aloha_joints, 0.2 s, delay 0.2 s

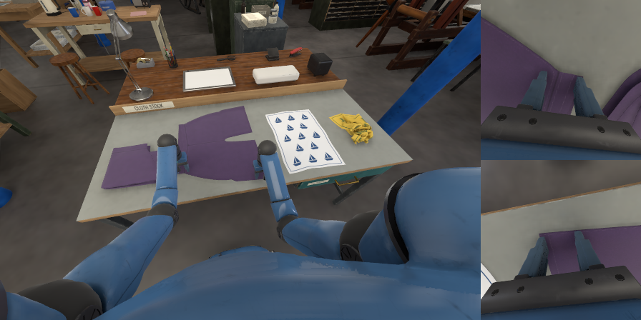R joints -1 11 99 0 -110 1, 494 -207 837, -1 0 -100, 0 100 0, 45. L joints -1 30 71 0 -101 1, 611 206 838, 0 0 -100, 0 100 0, 45. Torso joints 671. Base. Head -11 55. Camera 101 -14 1586, 56 -11 -82, -20 -98 0
[-0.020, 0.523, 1.233, -0.002, -1.759, 0.019, 0.48, -0.020, 0.187, 1.735, 0.000, -1.927, 0.021, 0.48, 0.671, 0.000, 0.000, 0.000, -0.197, 0.962]

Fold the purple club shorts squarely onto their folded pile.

[-0.020, 0.524, 1.214, -0.002, -1.742, 0.019, 0.48, -0.020, 0.188, 1.720, 0.000, -1.914, 0.021, 0.48, 0.671, 0.000, 0.000, 0.000, -0.197, 0.962]
